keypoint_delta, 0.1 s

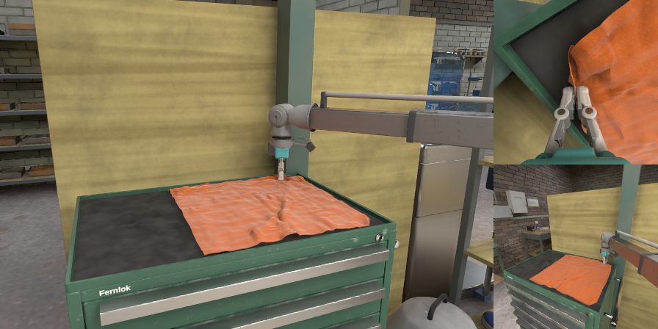R 109 333 1134, 0 100 0, -3 0 -100, 2. Camera 1306, 0 25 97, 100 0 0

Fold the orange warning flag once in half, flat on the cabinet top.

R500497500499501496500501505
